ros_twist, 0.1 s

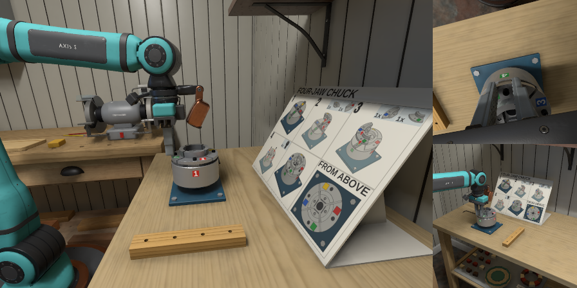R 536 -32 972, 0 0 -100, -8 100 0, 22. Camera 645 -569 1134, 2 96 -28, 100 -3 -4

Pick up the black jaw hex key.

twist: {linear: {x: 0.014, y: 0.000, z: 0.013}, angular: {x: 0.00, y: 0.00, z: 0.00}}
gripper: {position: 0.022}
